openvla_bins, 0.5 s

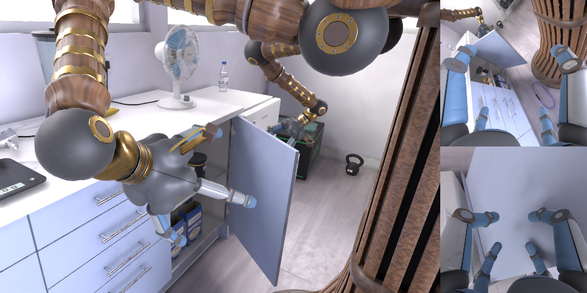R 247 -1 1429, -74 64 22, -65 -59 -48, 90, tips 0 -55 179, 55 0 178, 0 54 179, -55 0 179. L -43 75 577, 42 27 87, 85 21 -48, 195, tips 0 110 179, 110 0 179, 0 -110 179, -110 0 179. Camera 1335, 5 -92 -39

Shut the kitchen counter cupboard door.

54 146 92 139 94 127 118 128 128 128 128 128 128 127 128 128 128 128 128 128 128 128 128 128 128 255 128 128 128 128 128 128 128 128 128 128 128 128
